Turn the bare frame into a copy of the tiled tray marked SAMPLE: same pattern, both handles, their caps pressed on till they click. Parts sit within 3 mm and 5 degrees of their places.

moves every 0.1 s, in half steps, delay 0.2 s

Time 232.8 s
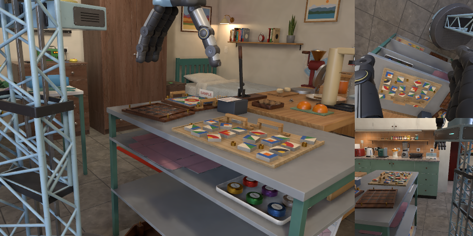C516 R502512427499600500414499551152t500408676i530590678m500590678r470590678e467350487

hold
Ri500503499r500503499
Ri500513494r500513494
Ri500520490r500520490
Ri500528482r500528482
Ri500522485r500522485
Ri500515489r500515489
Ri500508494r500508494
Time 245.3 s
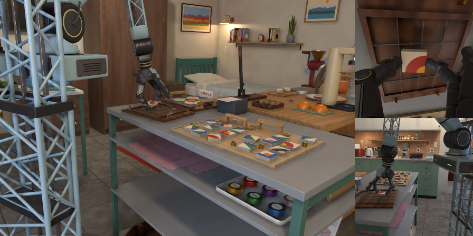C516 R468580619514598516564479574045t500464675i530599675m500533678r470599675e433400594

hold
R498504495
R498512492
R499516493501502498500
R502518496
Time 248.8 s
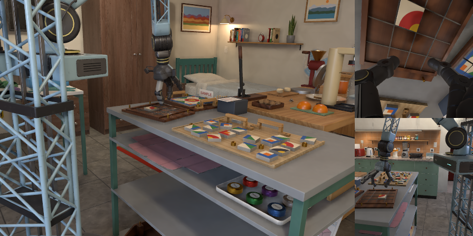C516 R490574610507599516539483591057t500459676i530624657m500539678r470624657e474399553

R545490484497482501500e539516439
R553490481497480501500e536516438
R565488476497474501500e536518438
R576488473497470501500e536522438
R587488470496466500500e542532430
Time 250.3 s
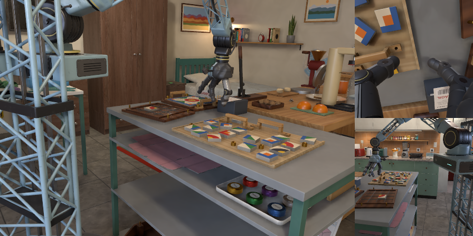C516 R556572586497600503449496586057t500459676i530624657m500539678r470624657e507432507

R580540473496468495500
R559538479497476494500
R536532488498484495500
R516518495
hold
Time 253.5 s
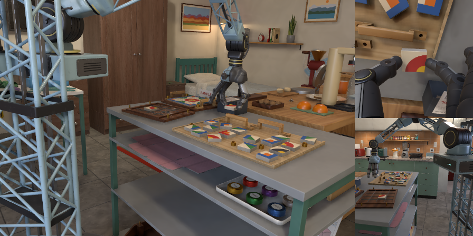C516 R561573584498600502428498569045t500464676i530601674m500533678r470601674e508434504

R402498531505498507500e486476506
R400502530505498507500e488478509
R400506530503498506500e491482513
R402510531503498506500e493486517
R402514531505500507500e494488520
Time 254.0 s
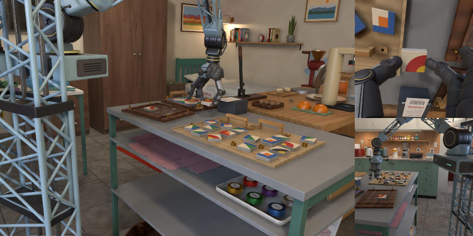C516 R534571592494600506427492567045t500464676i530595675m500533678r470595675e504427507

R402514531506500506500e494488524
R400516530504498505500e496492529
R402516531503498506500e497494535
R402516531505498507500e497494539
R402516529506498506500e496494541
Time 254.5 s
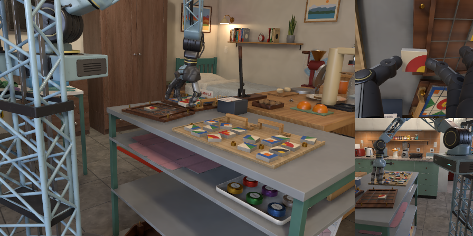C516 R507575601490599510426486566045t500464676i530595675m500533678r470595675e502423515

R409514526504498505500
R421514524503498506500
R442512519
R465508511
R484502505
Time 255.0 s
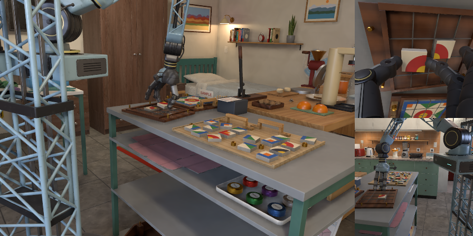C516 R483580608485598513426480565045t500464676i530595675m500533678r470595675e501421527

R495500502502500501500
hold
hold
R499506502
R498512504499500502500
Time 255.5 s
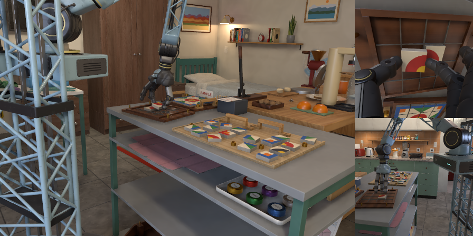C516 R480580609484598514426479565045t500464676i530595675m500533678r470595675e500421528

R499516502
R500516500
R498510499
R497506501t500507498i500499501m500491498r500499501
R500504500t500502500i500500501m500497500r500500501
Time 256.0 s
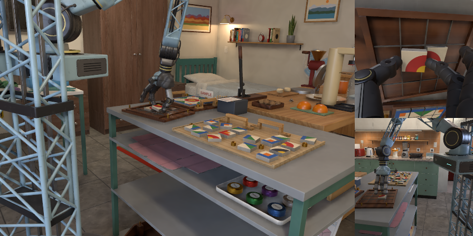C516 R480584610484598513427479565045t500464676i530595675m500533678r470595675e502424531

Rt500499500i500500499m500501500r500500499
R500500500i500500499r500500499
Rt500499500
Rt500499500i500501500m500501500r500501500
Rt500497500i500509496m500503500r500509496
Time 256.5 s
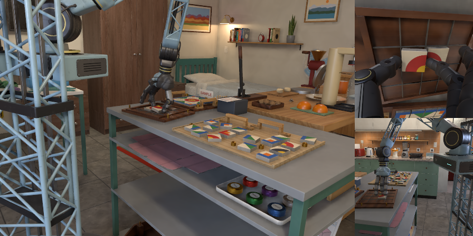C516 R480585610484598513427479565048t500463676i530595675m500534678r470595675e502424531

Rt500496500i500517491m500505500r500517491
Ri500522487r500522487
Ri500518488r500518488
R508492493500498500500i500513490r500513490
R519482485499496497500t500499500i500508494r500508494
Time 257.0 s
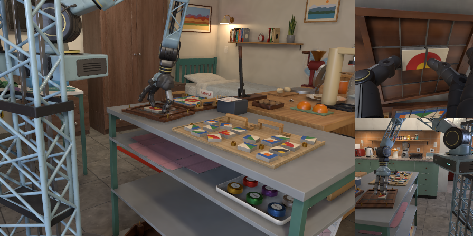C516 R480585610484598513427479565055t500460676i530614665m500538678r470614665e502424531

R538474471497492496500r500505496
R556472460497488496500i500502498e505500428
R571474448497486496500e507506415
R581478442496484495500r500503497
R583482443496482495500i500505496r500503497
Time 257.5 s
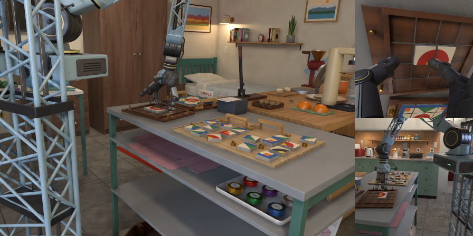C516 R489579603485598511422482559057t500459676i530623658m500539678r470622660e502423516

R584486441497484494500i500505496
R585490439497484494500e499506443
R585492439495484493500e501512448
R582498440495484493500r500503497e501514453
R582502440497484494500e500514457
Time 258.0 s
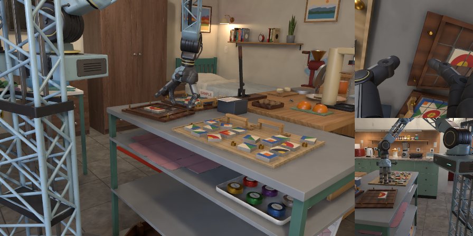C516 R512575586489599506412487546057t500459676i530624658m500539678r470620661e502425499

R583506438498482492500e501516460
R585510439498482492500r500503497e504520463
R582516440498484492500r500506495e506524467
R582520440498484492500e506528467
R579520442498484492500e506528472
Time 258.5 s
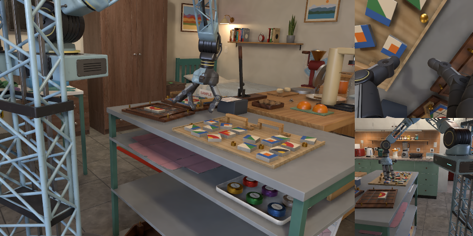C516 R535576569494600502405493531057t500459676i530625657m500539678r470618663e503431487

R571518448498486492500e507528474
R556516460498490495500
R538516473498494495500
R521510486497496496500
R506502497499498497500
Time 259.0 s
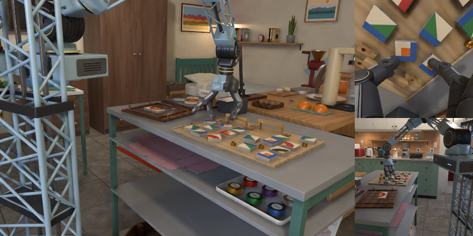C516 R554582555499600500402499519057t500459676i530625657m500539678r470624657e505438481

R500500500
hold
hold
R499506502500504500500
R500516500500508500500
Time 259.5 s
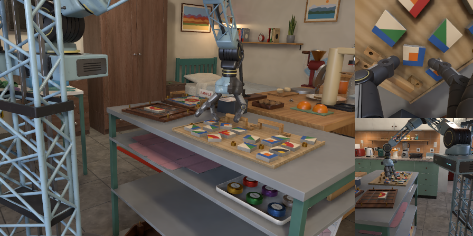C516 R556583554500600500402500518057t500459676i530625657m500539678r470624657e505438481

R501526498
R500528500500502500500t500501500m500499500
R498522499t500504500m500496500
R500510500t500505500m500495500
R500504500t500505500m500495500
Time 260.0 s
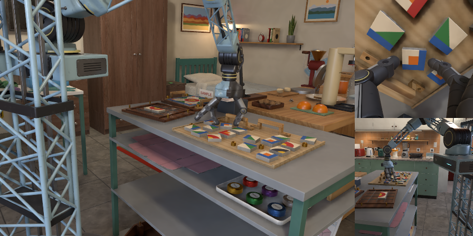C516 R556588554500600500402500521056t500459676i530625657m500539678r470624657e507441482

Rt500505500m500495500
R500502500t500505500
Rt500501500m500499500
Rt500503499i500499501m500494499r500499501
R500496500t500506498i500495504m500490498r500495504
R500486500t500508498i500492507m500488497r500491508
R499474502t500507498e493492492
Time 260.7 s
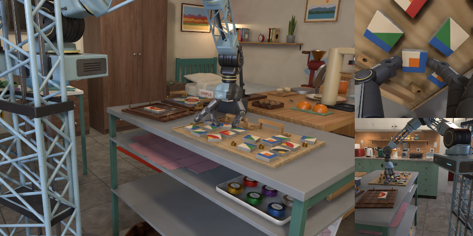C516 R556589554500600500402500521047t500465676i530624657m500535678r470624658e507441482

R499468502t500508498i500492506m500487497r500492506e490486490
R493466508500502500500i500492506r500492506
R484464521501504503500i500492506r500492506
R466464538501506503500i500492505r500492505
R452466556501508503500i500494504r500496502
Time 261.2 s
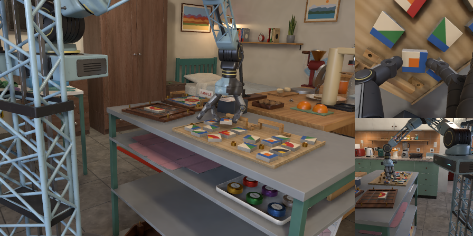C516 R555581555500600500403500522045t500465676i530613667m500534678r470612668e504436482

R439472571500510504500i500497502e498476538
R434476580502512505500i500497502r500497502
R430484583503512506500i500498501r500494503
R430490583503512506500
R428494584501512507500e506494556
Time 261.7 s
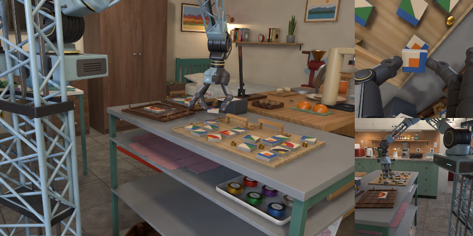C516 R540574573497600501405497531045t500465676i530605672m500534678r470605672e503429493

R430498583501512507500i500498501r500496501e508498557
R430502583503512506500i500497501r500496502e507500558
R429504585504512505500r500495502e506500560
R428504584504514505500i500497501e504502564
R428506584503514506500i500496502e503504565
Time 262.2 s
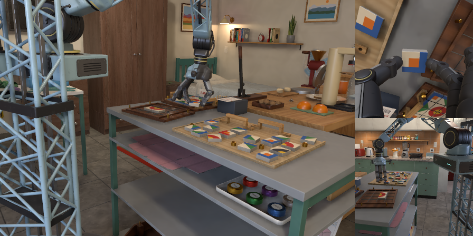C516 R521573596492600504410491542045t500465676i530602673m500534678r470597675e505428510

R430508583503512506500i500495502e502508567
R430510583503512506500e501510569
R429512582504512505500i500496501e500510571
R429512582504512505500
R430512583504512505500
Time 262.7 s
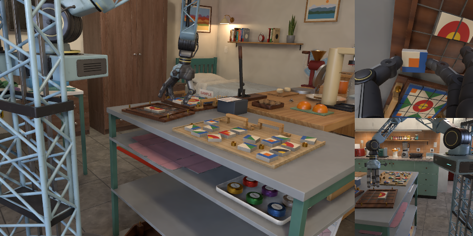C516 R502575619488599507416486553045t500465676i530596676m500534678r470594676e505429529

R430510583504512505500
R433510578504512505500e488510569
R439510571504510505500e489514562
R454510555503508504500e491512550
R468508538504506502500e494508533
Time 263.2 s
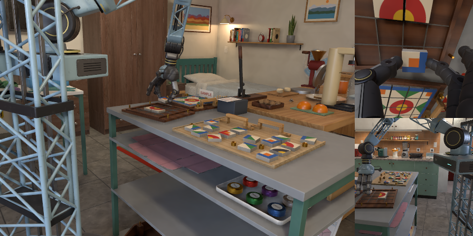C516 R483579641485598511424481562045t500465676i530594676m500534678r470594676e502432550

R482504520
hold
hold
R499506497
R498514495502500501500
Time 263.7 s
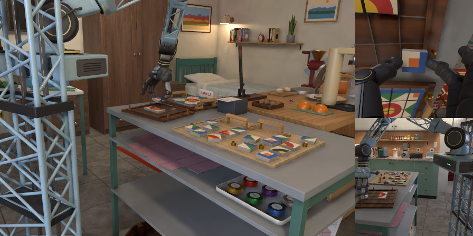C516 R477580648485598513426479564045t500465676i530594676m500534678r470594676e501433555

R497516496
R499514497
R500510500
R500508500t500506499m500491498
Rt500502500m500497500
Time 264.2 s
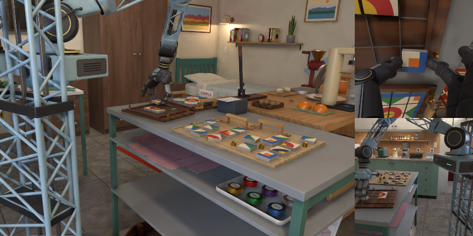C516 R477584647484598514426479564045t500465676i530594676m500534678r470594676e502435556

R500502500t500499500m500501500
hold
Rt500499500m500501500
R500500500t500499500
Rt500496500i500511495m500504500r500511494
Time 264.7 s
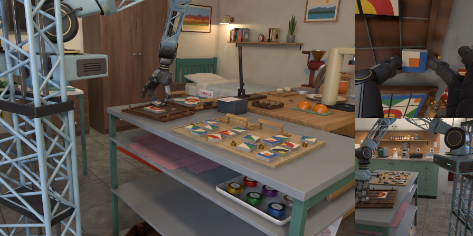C516 R477585647484598514426479564048t500464676i530594676m500535678r470594676e502435556

Rt500495500i500520489m500503500r500517491
Ri500518490m500503500r500517491
R499498497i500516489r500516490
R507494488498500499500i500512491r500514490
R517488473i500510493r500511491
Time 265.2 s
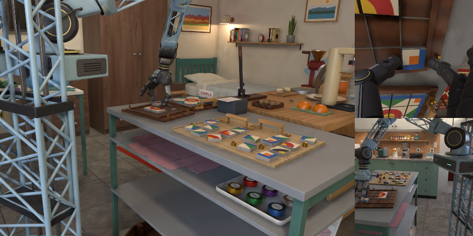C516 R477585647484598514426479564055t500460676i530612667m500538678r470611668e502435556

R528482452499502497500i500506495r500507494
R541478431497502496500i500504497
R548478419495502497500r500505496e505474428
R554480413495502497500e506476421
R555482407496500495500e501472423
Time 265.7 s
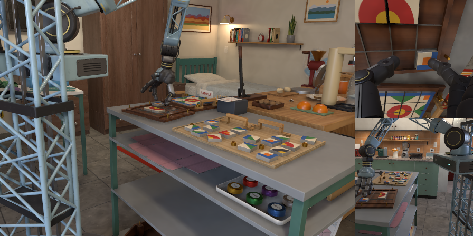C516 R484581635486598513426481565056t500459676i530624657m500539678r470621661e502428544

R555482407496500495500r500501499
R554486409495502497500
R556488410495502497500
R556490410496502495500e492482427
R554494409496502495500
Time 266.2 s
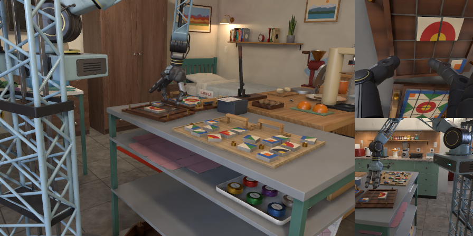C516 R499576610490599510427486566056t500459676i530625657m500539678r470625657e501421523

R556498410496502495500
R556500410496502495500
R554504409495502497500
R554508409493500496500e495502445
R556512410494500494500e495504445
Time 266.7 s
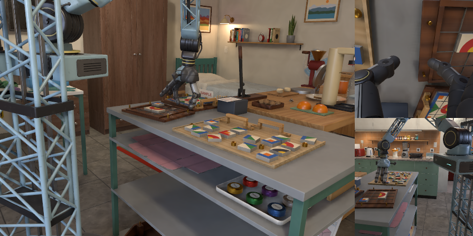C516 R514575585494600507427491568056t500459676i530625657m500539678r470625657e498418505

R556514410496502495500
R556514410496502495500
R555516411496502495500
R549518417496502495500e496510457
R544516426496502495500e498512462
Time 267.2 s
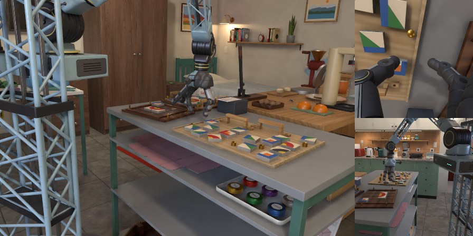C516 R529578560497600503428496569056t500459676i530625657m500539678r470625657e497420491

R535512444
R521510466
R509506484
hold
R500498500498500499500
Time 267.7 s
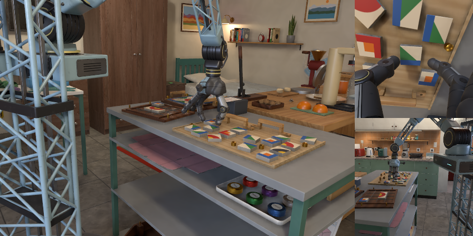C516 R538582545499600501428499570056t500459676i530625657m500539678r470625657e497423483

hold
R499502502
R502512501500502500500
R502520501500504500500
R502526501
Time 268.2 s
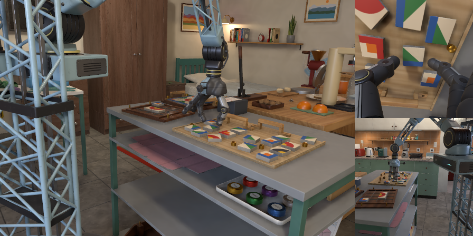C516 R538583545500600500428500570056t500459676i530625657m500539678r470625657e497423484

R500526500t500502500m500498500
R500518500t500505500m500495500
R500510500
Rt500505500m500495500
Rt500505500m500495500
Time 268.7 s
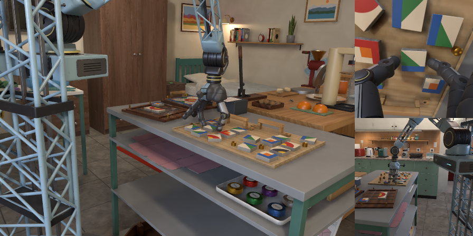C516 R539589545500600500429500571051t500462676i530625657m500536678r470625657e500427486

Rt500501500m500500501
Rt500502499i500499501m500496499r500498501
Rt500505499i500496503m500491498r500495504
R498494499t500508498i500492507m500487497r500493506
R497486501i500492507m500488497r500492506
R498480504t500509498i500492506r500492506
R496478507500504500500i500492506r500492506
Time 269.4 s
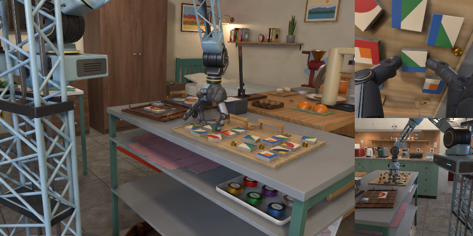C516 R538588545500600500429500571046t500464676i530620661m500533678r470620661e499426486

R487476520502514501500i500492506r500492505e490484506
R476476537504524502500i500492505r500492505e491480516
R468478551504534502500r500492505e494476533
R462480561504540505500i500497502r500492505
R457480568506542506500i500495502r500492505
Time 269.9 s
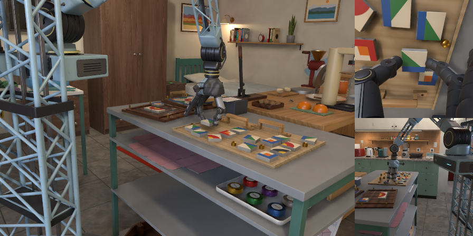C516 R535582551499600502439498580045t500465676i530607670m500533678r470607669e497420490

R455482567507544504500i500495503r500492504
R456484569506544501500i500497502
R456486569506544501500i500496502r500496502
R456488569508544502500i500498501r500497501e482472563
R455490567508544502500e480474566
